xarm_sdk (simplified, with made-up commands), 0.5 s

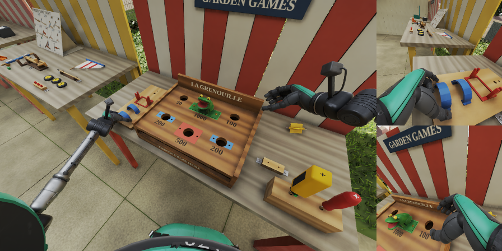R 539 -204 1002, 24 70 -67, 95 -32 0, 52, tips 15 14 124, 21 81 125, 4 80 125, -12 81 122, -27 83 109. L 590 430 793, 65 -29 -70, -40 -92 0, 57, tips 15 2 124, 15 -96 126, 6 -44 74, -10 -40 66, -21 -40 60. Base. Head 8 45. Camera 118 11 1333, 64 10 -76, 14 -99 -1
right.set_servo_cartesian([539.0, -203.7, 1001.7, -179.7, -47.8, 70.9])
right.set_gripper_position(458)
right.move_thumb(15.3, 13.6, 124.1)
right.move_index(20.9, 80.5, 125.2)
right.move_middle(3.8, 80.3, 124.9)
right.move_ring(-12.5, 81.0, 121.9)
right.move_little(-27.5, 82.6, 109.5)
left.set_servo_cartesian([589.9, 430.1, 793.0, 179.7, -45.5, -23.2])
left.set_gripper_position(503)
left.move_thumb(15.1, 1.8, 124.5)
left.move_index(14.7, -96.2, 125.6)
left.move_middle(6.1, -43.6, 74.3)
left.move_ring(-9.6, -40.3, 66.2)
left.move_little(-21.3, -39.5, 59.6)
base.move(0.0, 0.0, 0.0)
head.move(8.0, 44.6)

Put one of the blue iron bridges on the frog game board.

right.set_servo_cartesian([538.9, -203.7, 1001.8, -179.7, -47.8, 70.9])
right.set_gripper_position(460)
right.move_thumb(15.4, 13.3, 124.1)
right.move_index(20.9, 80.7, 125.2)
right.move_middle(3.7, 80.3, 124.9)
right.move_ring(-12.5, 81.3, 121.8)
right.move_little(-27.4, 83.0, 109.6)
left.set_servo_cartesian([590.2, 430.3, 792.7, 179.7, -45.5, -23.1])
left.set_gripper_position(353)
left.move_thumb(15.1, -8.3, 124.5)
left.move_index(14.7, -84.2, 125.7)
left.move_middle(6.1, -43.6, 74.4)
left.move_little(-21.1, -39.5, 59.7)
base.move(0.0, 0.1, 0.0)
head.move(8.0, 44.4)
